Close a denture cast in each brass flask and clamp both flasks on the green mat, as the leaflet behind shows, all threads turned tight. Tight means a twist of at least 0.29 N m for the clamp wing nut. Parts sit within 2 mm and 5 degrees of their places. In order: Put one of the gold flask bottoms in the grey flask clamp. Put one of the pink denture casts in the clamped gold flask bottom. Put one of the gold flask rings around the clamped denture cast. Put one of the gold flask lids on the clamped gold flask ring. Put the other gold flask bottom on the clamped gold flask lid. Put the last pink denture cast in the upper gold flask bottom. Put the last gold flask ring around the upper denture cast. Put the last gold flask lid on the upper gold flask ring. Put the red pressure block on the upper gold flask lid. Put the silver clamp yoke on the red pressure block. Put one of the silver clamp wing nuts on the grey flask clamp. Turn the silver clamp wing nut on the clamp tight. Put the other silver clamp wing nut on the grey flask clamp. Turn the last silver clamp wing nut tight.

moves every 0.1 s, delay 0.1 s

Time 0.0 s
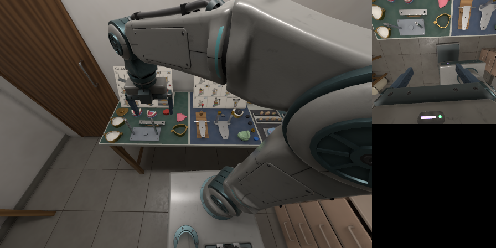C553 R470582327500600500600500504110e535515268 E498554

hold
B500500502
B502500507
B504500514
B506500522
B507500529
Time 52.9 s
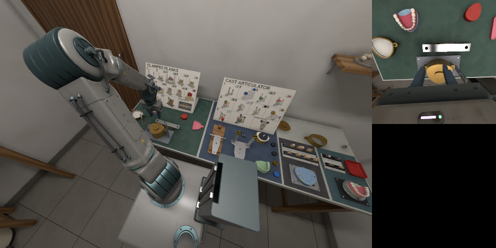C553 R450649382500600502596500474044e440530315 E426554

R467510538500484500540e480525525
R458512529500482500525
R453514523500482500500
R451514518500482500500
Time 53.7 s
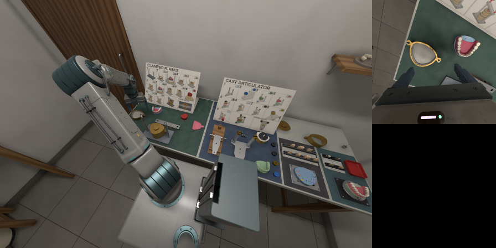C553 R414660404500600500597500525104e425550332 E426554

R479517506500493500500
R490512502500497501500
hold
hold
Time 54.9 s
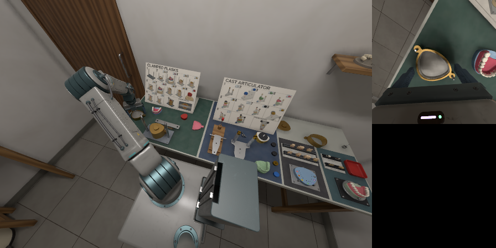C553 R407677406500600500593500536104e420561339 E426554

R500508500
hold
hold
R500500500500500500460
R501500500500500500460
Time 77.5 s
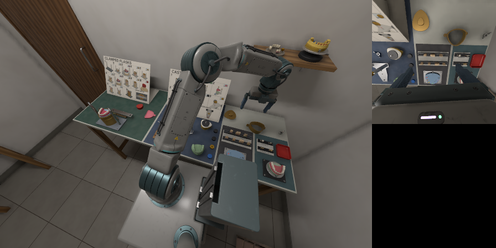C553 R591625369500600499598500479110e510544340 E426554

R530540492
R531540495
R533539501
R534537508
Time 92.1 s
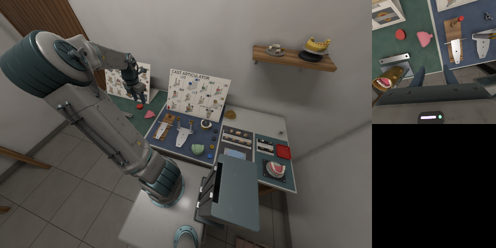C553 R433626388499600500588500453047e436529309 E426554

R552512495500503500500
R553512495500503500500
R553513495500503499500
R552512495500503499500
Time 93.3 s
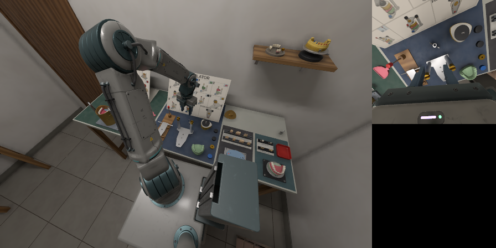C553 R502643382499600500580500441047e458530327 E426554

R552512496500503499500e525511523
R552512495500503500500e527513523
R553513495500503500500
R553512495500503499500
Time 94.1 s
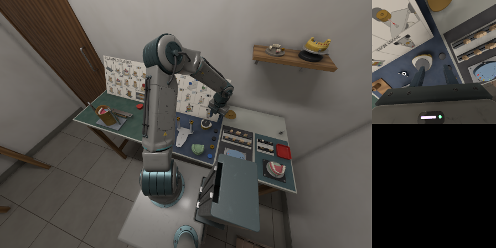C553 R548654378499600500574500433047e483541345 E426554

R553513501500503499500
R552512505500503499500
R550511513500503500500
R546510522501503500500
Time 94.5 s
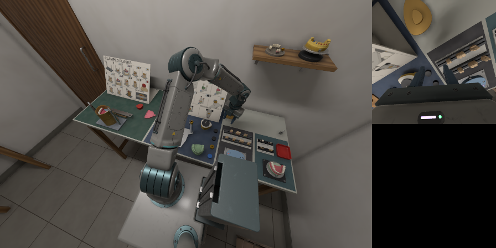C553 R571659379500600499571500429047e500552352 E426554

R534508534501502499500
R520504546e515536516
R508502553500501499500
R503504551
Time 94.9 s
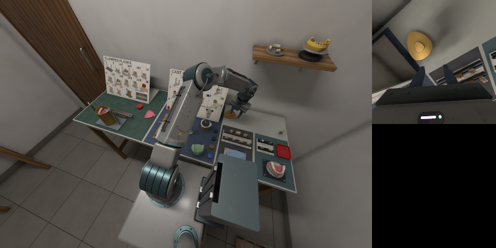C553 R583662395500600500569500428047e511567357 E426554

R501512535
R500519518
R500514508501500500500
hold
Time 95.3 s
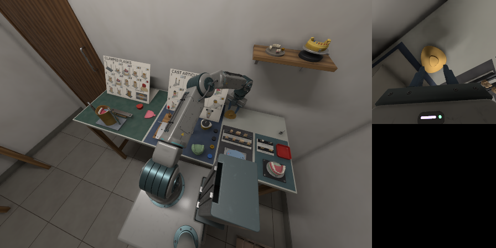C553 R584668408500600499568500427047e515579361 E426554

hold
hold
hold
R501508500500501500500
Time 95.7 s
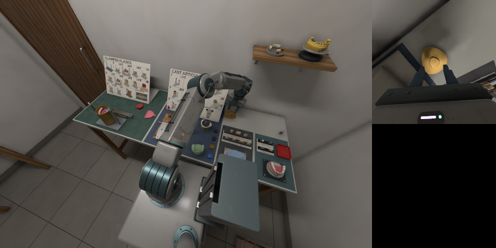C553 R584668409500600500568500427047e515580362 E426554

R503515499
R503520499500501500500
R502519500
R501515500500501500500
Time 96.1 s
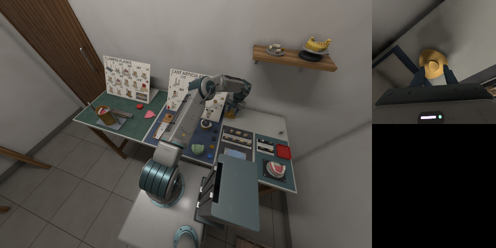C553 R585674408500600500567500426047e517583362 E426554

R500510500
R500505500
hold
hold
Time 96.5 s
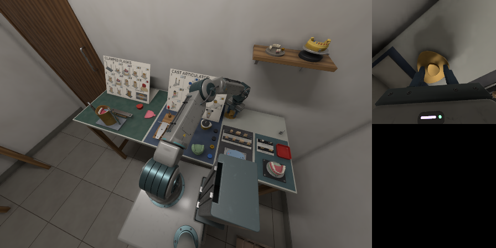C553 R585678408500600500567500426047e518587363 E426554

R500500500500500500460
R499500500500500500460
R500500500500500500469
hold
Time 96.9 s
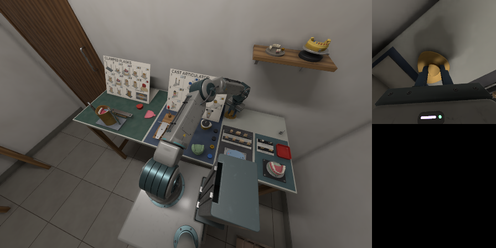C553 R585678409500600500567500426031e518587363 E426554

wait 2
R500486498
R499473493
R499468478
R498473462e487463492
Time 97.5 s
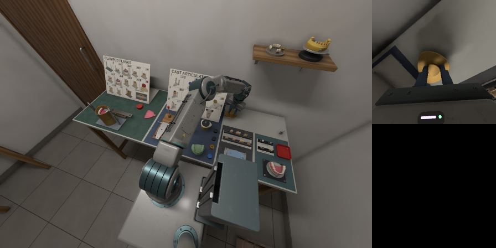C553 R585673407500600500567500426031e516582361 E426554

R497483452
R493492451500501500500
R481493456500502500500
R468487464500504500500
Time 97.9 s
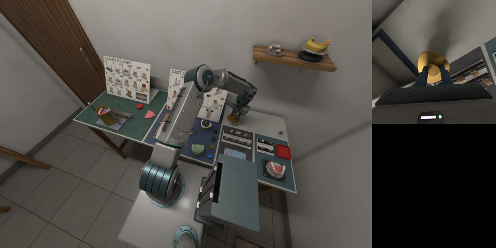C553 R583666389500600500566500425031e512567357 E426554

R458483476499506500500
R453482486499506500500
R451481494499506500500
R450480498500507501500e458477489
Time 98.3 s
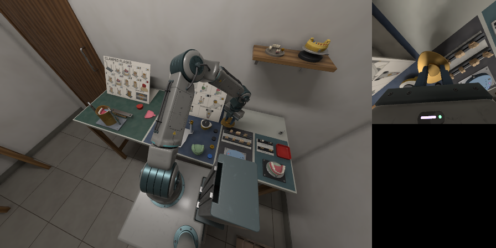C553 R567661378500600500561500421031e498552352 E426554

R450480501500507501500
R450481503500507500500
R450481504500507500500
R450481504500507500500
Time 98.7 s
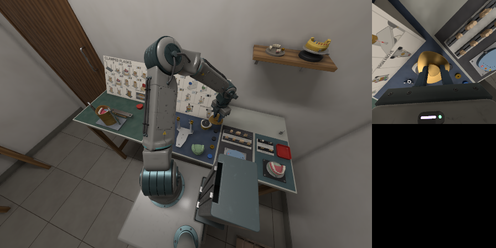C553 R546652377500600500552500415031e481543347 E426554

R450481504499507501500
R451481504499507501500
R451481504500507500500
R451481504500506500500
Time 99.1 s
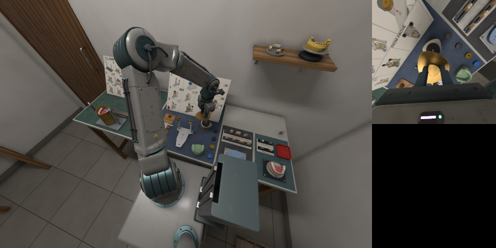C553 R524644379500600500543500410031e465535337 E426554

R450481504500506500500e469491476
R451482504500507500500e471493476
R451482504500507500500e474494474
R451481503500507501500
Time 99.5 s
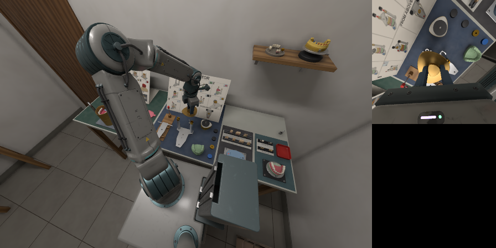C553 R503637381500600500534500406031e452531326 E426554

R451480504500507501500
R451481504500506500500
R451482504500506500500
R451481504500507500500
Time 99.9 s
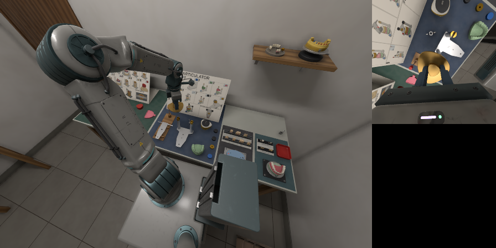C553 R481629382500600500524500403031e442529315 E426554

R452481504500507500500e479503483
R451481504500507500500e479505485
R451482504500507500500e481506486
R451481504500506501500e483507487
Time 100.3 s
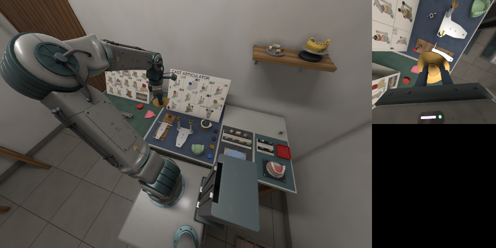C553 R460621384500600500514500401031e433530307 E426554

R452481504500506501500e483507489
R451481504500507500500
R451481504500507500500
R451481504500507500500
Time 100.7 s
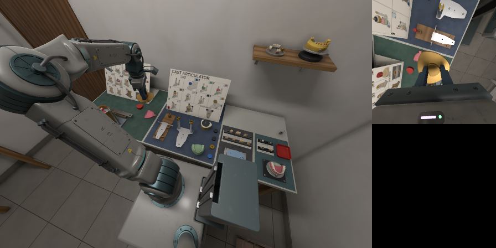C553 R439613386500600500504500400031e425533302 E426554

R452481504500507500500
R451481504500506500500
R451481504500506501500
R452481505500507501500
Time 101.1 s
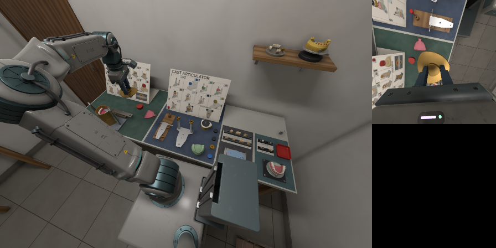C553 R417605387500600500494500400031e419537300 E426554

R452481505500507500500
R450483504500507500500e484518510
R449486504500507500500
R450491505501507500500
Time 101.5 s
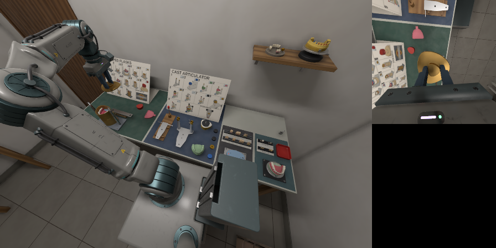C553 R396598389500600499483499401031e413544303 E426554

R450500505501507500500
R451509504500507501500
R456522504500506501500
R465533504500505501500
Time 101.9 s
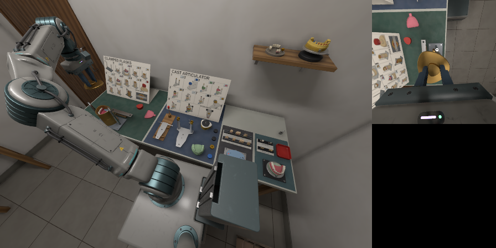C553 R374598391500600500473500404031e407553311 E426554

R475543503500503500500e485526503
R483548501500502500500e485523498
R491550501e486520494
R497550501
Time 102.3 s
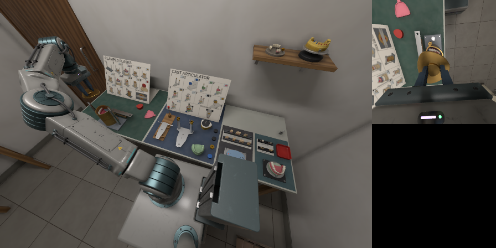C553 R362616392500600499468499405031e401564313 E426554

R499549501
R500546500
R500536499
R501524500
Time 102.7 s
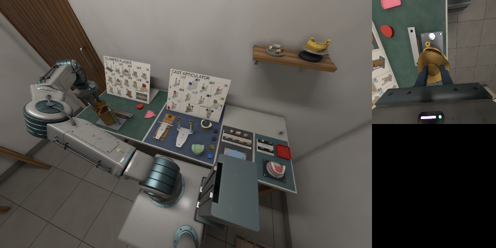C553 R361638392500600499467499405031e396572312 E426554

R501511500
R501502500
hold
hold
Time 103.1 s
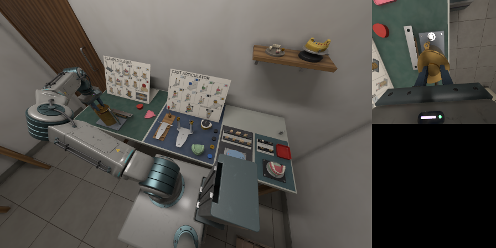C553 R361645392500600499467499405031e395574312 E426554

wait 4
R500500499502498499500
R501501498502496499500
R501501498501497499500
R501501499
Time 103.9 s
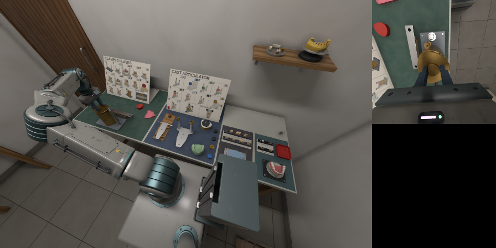C553 R361645392501600501470501405031e394574311 E426554

R500502500
R500503499
R500503500
R500504499
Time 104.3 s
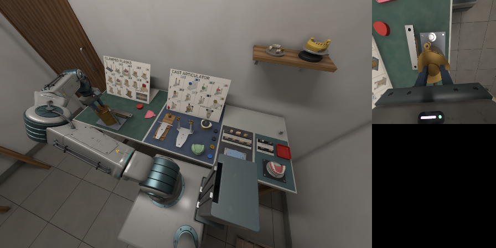C553 R361646391501600501471502404031e394575311 E426554

hold
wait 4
R500498499
R501493499e499500498
R501492499e500499498
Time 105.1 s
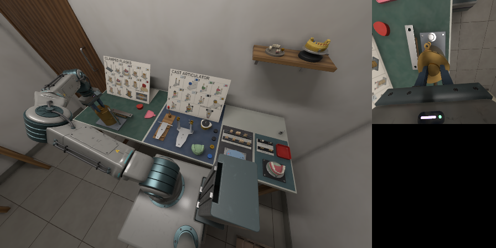C553 R361646391501600501471502404031e394575310 E426554

hold
R500498501
hold
R500498500
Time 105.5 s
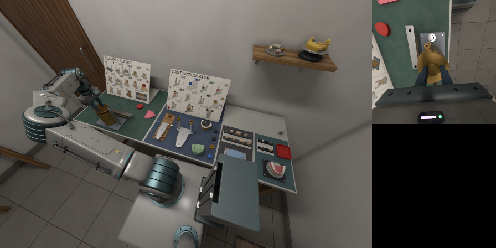C553 R361644391501600501471501404031e394574310 E426554

hold
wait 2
R500500500501500500500
R500502500
R500502499
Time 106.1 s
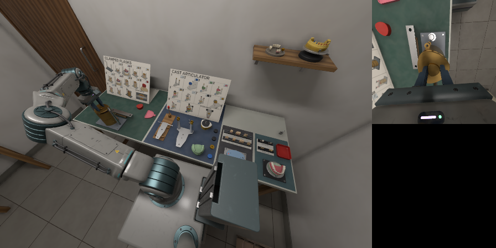C553 R361644391501600502471502404031e394574310 E426554

R501502500
R501502500
R500503500
R500503499
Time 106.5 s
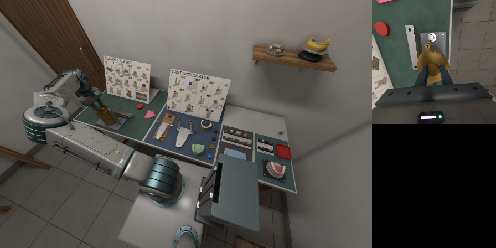C553 R361646391501600502471502404031e394575310 E426554

R500504499
hold
hold
hold
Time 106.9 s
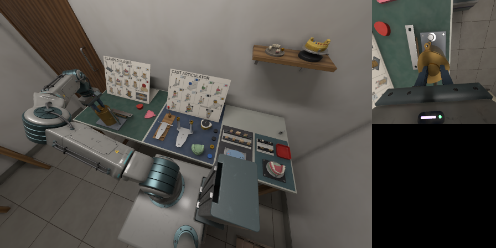C553 R361646392501600503471503404031e393575310 E426554

hold
hold
R500505499499500500510
R500505499499500500508
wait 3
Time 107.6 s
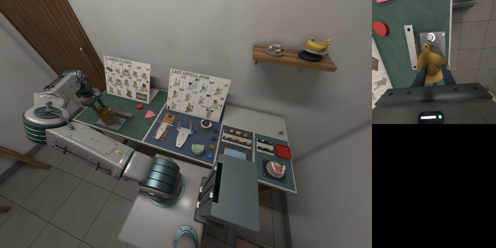C553 R361647391501600502471502404039e393575310 E426554

hold
R501492501
R503483503500499500500
R512483510500495500500
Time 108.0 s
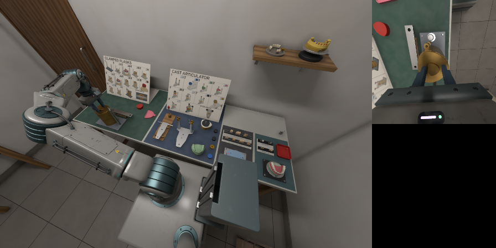C553 R361645391501600502471502404039e394575310 E426554

R523492519500490500523
R531503528500487500500
R536511532500486500500e510502525
R539514533499485500500e511506527
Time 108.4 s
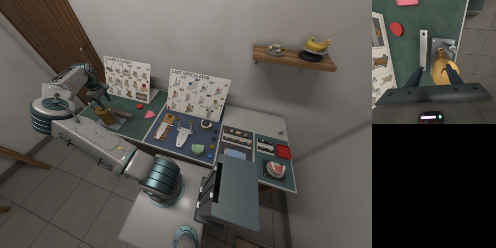C553 R371643401501600502486502401062e397572316 E426554

R539514533499484500500e513506529
R538514534500484501500e515506530
R538514534500485501500
R538515533500485500500
